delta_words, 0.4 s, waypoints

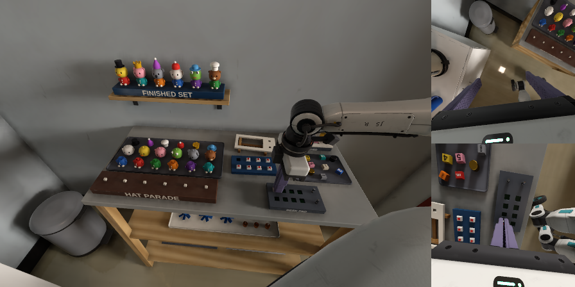R 193 478 330, 0 100 1, -9 1 -100, 3. L -475 206 156, 0 100 0, 88 0 48, 128. Base. Head -29 42. Camera 517, 0 67 74, 100 0 0

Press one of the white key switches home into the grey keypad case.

R up 1 tipnear 1 open 15 L up 1 away 2 tipaway 0
